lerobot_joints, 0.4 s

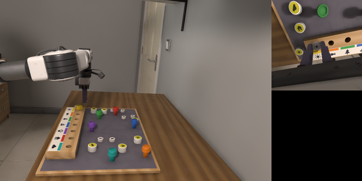R joints 39 102 -88 113 -79 87 -91, 672 144 102, 2 0 -100, -25 -97 0, 21. Torso joints 602. Base. Camera 478 -851 459, 41 87 -28, 91 -41 9
{"j1.pos": 38.6, "j2.pos": 102.0, "j3.pos": -88.4, "j4.pos": 112.9, "j5.pos": -79.3, "j6.pos": 86.7, "j7.pos": -91.2, "grip.pos": 19, "t1.pos": 601.8, "forward.pos": 0.0, "left.pos": 0.0, "turn_left.pos": 0.0}

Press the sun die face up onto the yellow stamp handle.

{"j1.pos": 37.2, "j2.pos": 102.4, "j3.pos": -88.1, "j4.pos": 115.9, "j5.pos": -78.7, "j6.pos": 86.2, "j7.pos": -86.8, "grip.pos": 0, "t1.pos": 601.8, "forward.pos": -0.1, "left.pos": 0.0, "turn_left.pos": 0.0}
